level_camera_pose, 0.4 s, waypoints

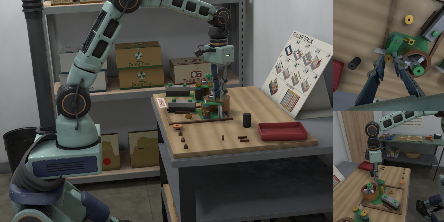R 167 504 1724, 0 100 0, -61 0 80, 23. Base. Camera 614, -2 31 95, 100 5 0
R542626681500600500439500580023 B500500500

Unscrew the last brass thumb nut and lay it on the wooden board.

R542626681501600500400501502015
